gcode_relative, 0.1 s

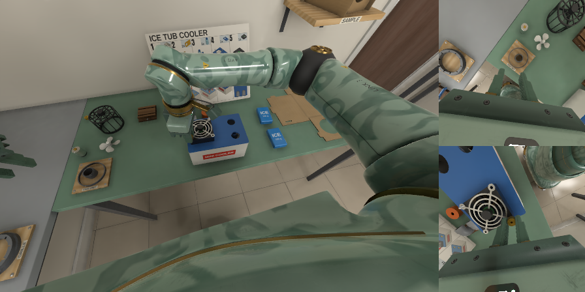R 424 -3 148, 2 0 -100, -93 36 -2, 16. L 400 384 211, 28 12 -95, 40 -92 0, 32. Base. Camera 147 -19 520, 50 -15 -85, -28 -96 0

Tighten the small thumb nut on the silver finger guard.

T1 G91 G1 X0.0 Y0.0 Z0.0 A0.0 B0.0 C0.0 S0.0
